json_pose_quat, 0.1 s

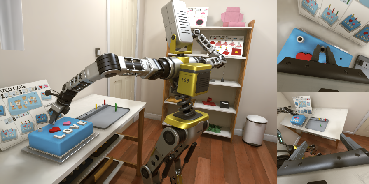R 303 -279 486, 40 67 -62, 83 -55 -5, 110. L 345 650 114, 39 34 -86, 65 -76 0, 20. Base. Camera -621 931 527, 71 -65 -26, -67 -74 4
{"right": {"position": [0.303, -0.279, 0.486], "rotation": [0.225, -0.798, -0.418, -0.371], "gripper": 0.110}, "left": {"position": [0.345, 0.650, 0.114], "rotation": [0.094, -0.904, -0.332, -0.252], "gripper": 0.020}, "base": [0.000, 0.000, 0.000]}

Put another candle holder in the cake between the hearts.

{"left": {"position": [0.345, 0.650, 0.108], "gripper": 0.000}}
